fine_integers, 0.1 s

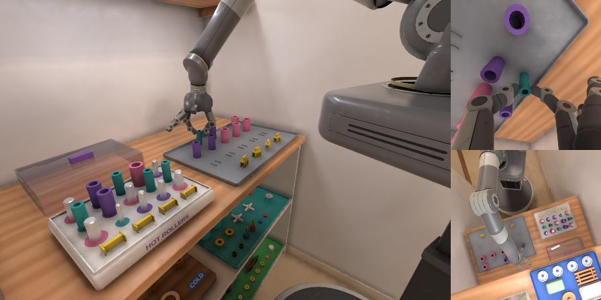R 722 170 73, 21 -2 -98, 59 80 11, 18, tips 0 -24 176, 30 119 162, 0 18 177, -30 119 162. Base. Camera -97 494 392, 79 -44 -43, -49 -87 -2
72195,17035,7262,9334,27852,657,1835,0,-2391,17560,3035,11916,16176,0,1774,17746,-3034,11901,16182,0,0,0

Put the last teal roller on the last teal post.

72105,17037,9945,9342,27851,659,311,0,-1005,17071,3034,11116,16776,0,-94,16922,-3034,11101,16782,22,1,5
